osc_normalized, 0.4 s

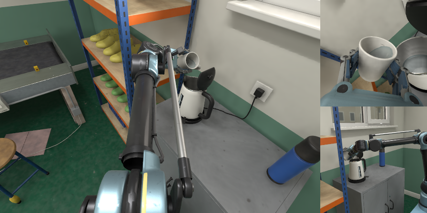R 865 512 280, 92 -4 -40, -36 -53 -77, 76. Camera 302 12 704, 44 54 -71, 80 -60 5

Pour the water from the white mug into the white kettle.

[0.000, -0.019, -0.003, 0.224, -0.049, -0.001, -0.08]
